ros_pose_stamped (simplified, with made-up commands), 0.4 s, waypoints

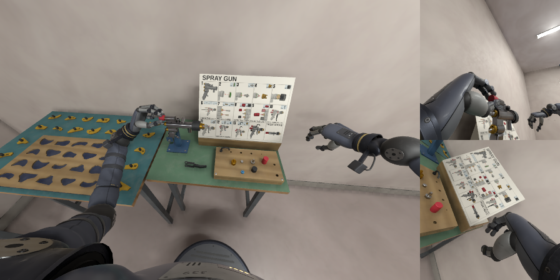R 546 -362 972, 41 1 -91, 72 61 33, 30, tips 15 24 125, 24 69 126, 6 69 125, -10 40 66, -22 39 59. L 531 253 1050, 4 -100 2, -45 -4 -89, 8, tips 24 -35 124, 25 -58 125, 5 -57 125, -10 -42 57, -22 -40 52. Base. Camera 130 10 1393, 67 8 -74, 12 -99 0
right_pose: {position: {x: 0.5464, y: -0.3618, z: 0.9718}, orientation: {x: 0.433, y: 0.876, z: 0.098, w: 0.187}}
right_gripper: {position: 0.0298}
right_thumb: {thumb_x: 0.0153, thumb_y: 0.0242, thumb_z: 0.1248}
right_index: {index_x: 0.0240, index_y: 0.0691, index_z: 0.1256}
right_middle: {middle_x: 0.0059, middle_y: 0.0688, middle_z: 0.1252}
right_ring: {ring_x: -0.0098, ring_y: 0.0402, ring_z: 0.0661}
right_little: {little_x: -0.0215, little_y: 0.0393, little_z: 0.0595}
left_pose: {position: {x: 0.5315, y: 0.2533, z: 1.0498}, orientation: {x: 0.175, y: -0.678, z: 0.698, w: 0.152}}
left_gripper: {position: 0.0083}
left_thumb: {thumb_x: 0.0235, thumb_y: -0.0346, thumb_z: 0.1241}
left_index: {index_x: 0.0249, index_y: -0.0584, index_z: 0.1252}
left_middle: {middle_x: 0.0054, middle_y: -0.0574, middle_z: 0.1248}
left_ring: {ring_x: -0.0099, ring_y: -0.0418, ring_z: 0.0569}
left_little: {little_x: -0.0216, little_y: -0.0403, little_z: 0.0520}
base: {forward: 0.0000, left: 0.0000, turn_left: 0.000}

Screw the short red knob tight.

right_pose: {position: {x: 0.5458, y: -0.3618, z: 0.9720}, orientation: {x: 0.433, y: 0.876, z: 0.098, w: 0.187}}
right_gripper: {position: 0.0300}
right_thumb: {thumb_x: 0.0154, thumb_y: 0.0239, thumb_z: 0.1248}
right_index: {index_x: 0.0233, index_y: 0.0697, index_z: 0.1256}
right_middle: {middle_x: 0.0059, middle_y: 0.0690, middle_z: 0.1253}
right_ring: {ring_x: -0.0098, ring_y: 0.0402, ring_z: 0.0662}
right_little: {little_x: -0.0213, little_y: 0.0393, little_z: 0.0596}
left_pose: {position: {x: 0.5303, y: 0.2537, z: 1.0507}, orientation: {x: 0.171, y: -0.680, z: 0.696, w: 0.153}}
left_gripper: {position: 0.0089}
left_thumb: {thumb_x: 0.0234, thumb_y: -0.0329, thumb_z: 0.1241}
left_index: {index_x: 0.0251, index_y: -0.0599, index_z: 0.1252}
left_middle: {middle_x: 0.0053, middle_y: -0.0591, middle_z: 0.1249}
left_ring: {ring_x: -0.0100, ring_y: -0.0426, ring_z: 0.0561}
left_little: {little_x: -0.0216, little_y: -0.0413, little_z: 0.0512}
base: {forward: -0.0001, left: 0.0000, turn_left: 0.000}
